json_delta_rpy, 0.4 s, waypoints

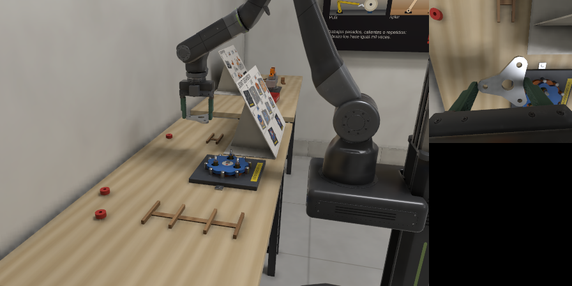R 564 -106 151, 0 0 -100, -100 -9 0, 83. Base. Camera 184 1013 494, 26 -90 -35, -96 -27 0

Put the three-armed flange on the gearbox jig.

{"arm": {"position": {"x": -102.9, "y": 99.7, "z": -34.6}, "rotation": {"roll": 0.5, "pitch": -0.1, "yaw": 20.5}, "grip": 0.63}, "base": {"forward": -0.1, "left": -0.1, "turn_left": 0.0}}
